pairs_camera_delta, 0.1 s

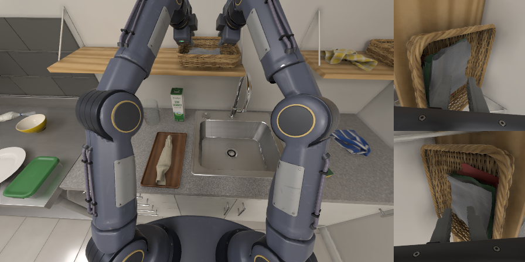R 92 -353 546, -17 -14 97, -3 99 14, 23. L -21 -357 550, 25 -13 96, 3 -99 -14, 23. Base. Head 3 48. Camera 695, 0 -67 -74

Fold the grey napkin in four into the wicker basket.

R: position x=+0 y=+2 z=-17 | L: position x=-1 y=+1 z=-17 rotation rx=+0.1 ry=+0.0 rz=+0.0 | base forward=+0 left=+0 turn_left=+0.0
